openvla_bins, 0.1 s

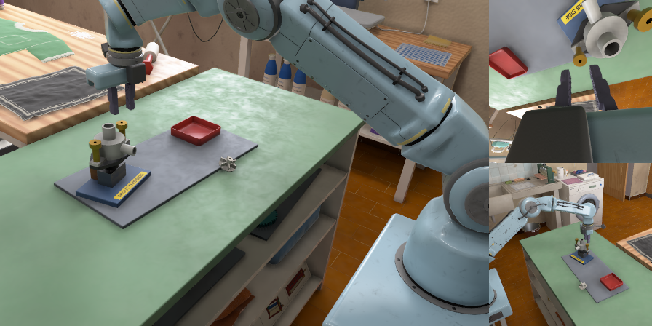R -238 -121 958, -8 85 52, -67 33 -66, 27. Base. Camera 586, 9 -85 -52

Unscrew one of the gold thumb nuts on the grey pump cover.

128 128 128 128 128 128 95 128 128 128
